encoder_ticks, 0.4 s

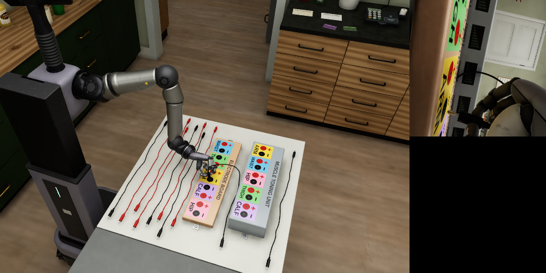R joints 138 63 -57 110 -154 -71 139, 43 -641 58, -63 -54 -55, 43 -84 34, 2, tips 12 27 91, 16 45 92, 5 38 52, -9 37 46. Torso joints 779. Base. Camera -842 -940 1185, 68 25 -69, 35 -94 1
3619,2764,1401,3299,301,1244,3626,2,12,27,91,16,45,92,5,38,52,-9,37,46,779,0,0,2048

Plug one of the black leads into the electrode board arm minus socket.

3615,2777,1408,3286,299,1242,3621,0,16,40,85,18,35,86,5,39,52,-9,37,46,779,0,0,2048
